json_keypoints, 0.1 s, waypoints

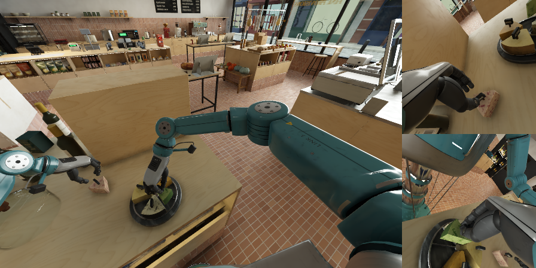R 377 53 144, -2 3 -100, -69 72 3, 3, tips 15 36 124, 21 53 126, 4 54 125. L 528 330 106, 0 0 -100, -71 71 0, 27, tips 15 -26 124, 21 -67 125, 4 -68 125. Base. Camera 113 -23 600, 73 -21 -65, -27 -96 0
{"right": {"points": [379.1, 49.1, 263.7, 385.0, 44.3, 143.4, 369.0, 60.8, 144.1], "thumb": [15.3, 35.6, 124.1], "index": [20.7, 53.2, 126.2], "middle": [4.0, 54.1, 125.4]}, "left": {"points": [527.7, 329.6, 226.5, 511.5, 346.5, 106.5, 544.6, 313.5, 106.4], "thumb": [15.0, -26.0, 124.1], "index": [21.0, -67.5, 125.5], "middle": [3.9, -67.8, 124.8]}, "base": [0.0, 0.0, 0.000]}

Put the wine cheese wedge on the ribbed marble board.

{"right": {"points": [378.8, 49.1, 259.7, 383.9, 45.3, 139.4, 370.1, 59.8, 140.1], "thumb": [16.8, 49.5, 119.3], "index": [20.1, 42.5, 122.2], "middle": [4.4, 50.1, 123.5]}, "left": {"points": [527.7, 329.6, 224.5, 511.6, 346.4, 104.5, 544.4, 313.6, 104.4], "thumb": [15.2, -25.4, 123.9], "index": [21.0, -67.6, 125.5], "middle": [3.9, -67.9, 124.7]}, "base": [-0.8, 0.1, 0.000]}
